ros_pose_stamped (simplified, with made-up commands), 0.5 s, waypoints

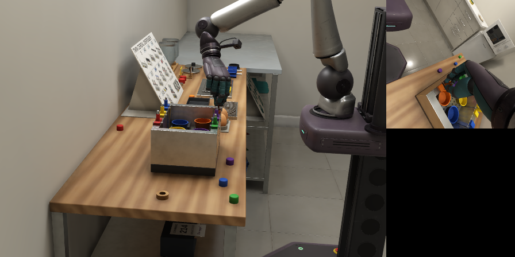R 431 118 165, 8 4 -100, -47 88 -1, 2, tips 14 38 124, 24 54 125, 6 55 125, -10 43 56, -22 41 51. Base. Camera 375 1628 593, 8 -94 -33, -99 -10 3
pose: {position: {x: 0.4314, y: 0.1175, z: 0.1655}, orientation: {x: -0.242, y: 0.969, z: 0.007, w: 0.044}}
gripper: {position: 0.0017}
thumb: {thumb_x: 0.0145, thumb_y: 0.0381, thumb_z: 0.1239}
index: {index_x: 0.0237, index_y: 0.0543, index_z: 0.1250}
middle: {middle_x: 0.0056, middle_y: 0.0553, middle_z: 0.1246}
ring: {ring_x: -0.0100, ring_y: 0.0430, ring_z: 0.0560}
little: {little_x: -0.0219, little_y: 0.0414, little_z: 0.0514}
base: {forward: 0.0000, left: 0.0000, turn_left: 0.000}

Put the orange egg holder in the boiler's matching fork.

pose: {position: {x: 0.4317, y: 0.1172, z: 0.1578}, orientation: {x: -0.242, y: 0.969, z: 0.007, w: 0.044}}
gripper: {position: 0.0000}
thumb: {thumb_x: 0.0154, thumb_y: 0.0480, thumb_z: 0.1211}
index: {index_x: 0.0225, index_y: 0.0496, index_z: 0.1232}
middle: {middle_x: 0.0055, middle_y: 0.0504, middle_z: 0.1221}
ring: {ring_x: -0.0101, ring_y: 0.0432, ring_z: 0.0556}
little: {little_x: -0.0212, little_y: 0.0406, little_z: 0.0522}
base: {forward: 0.0000, left: 0.0001, turn_left: 0.000}
